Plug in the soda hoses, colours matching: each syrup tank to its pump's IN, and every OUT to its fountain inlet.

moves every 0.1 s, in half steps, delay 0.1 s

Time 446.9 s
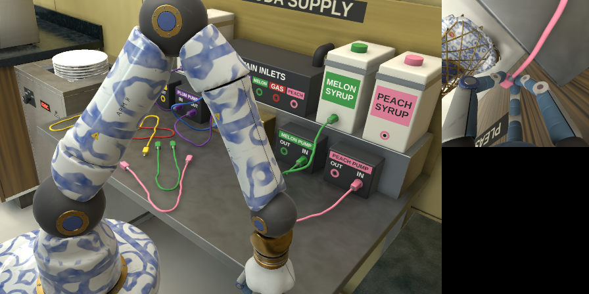C529 R528659380507599508588498453008t500474645i505502648m496502646e484528394

R496458529475488506500
R500460533460484510500
R505464534449480514500
R509466534444480518500e476544622
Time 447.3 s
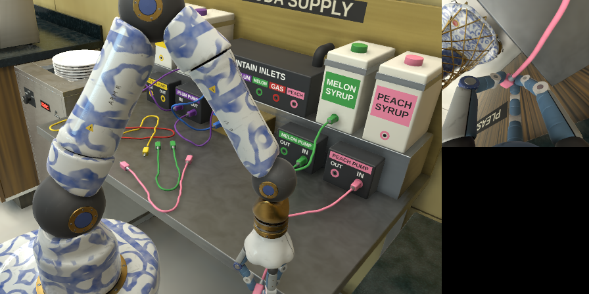C529 R528650384503600492592494461008t500474645i505502648m495502646e475526405

R513466532446480519500e482554617
R514470531455484516500
R514476528468488513500
R518480529483492510500
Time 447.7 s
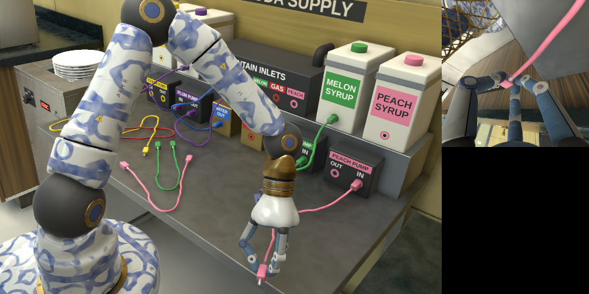C529 R530643390494590456597495476008t500474645i505502648m496502646e471535427

R524480531495494506500
R531478536510478510500
R534476541522458514500
R534476538525442516500
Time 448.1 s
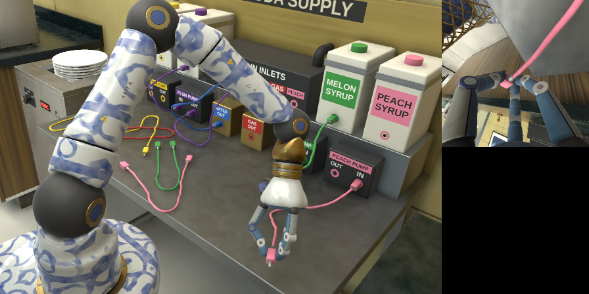C529 R535638397493587451599500486008t500474645i505502648m496502646e472538430

R532476537526436515500
R529478534528432513500
R529478532527430510500
R526480529524428508500
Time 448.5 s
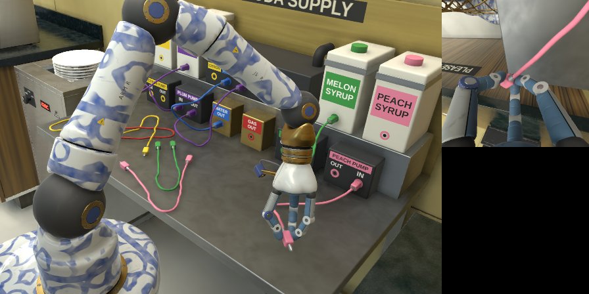C529 R543634406501595468594510533008t500474645i505502648m495502646e473531419

R526482529522428504500
R525482526522426501500
R525482526520426497500
R522482527518426493500
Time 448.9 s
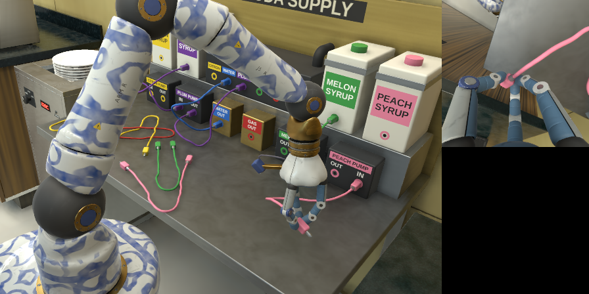C529 R548630413509599487563504577008t500474645i505502648m495502647e474526409

R522482527517426490500
R524482528516426485500
R524482528514426481500
R526482529511426478500
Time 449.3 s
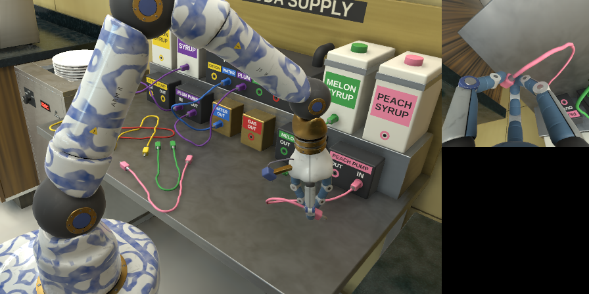C529 R554626419518598507513491599008t500474645i505502648m495502647e474524400

R526482529510428477500
R529482532509430472500
R531478536508432469500
R536476542507436468500
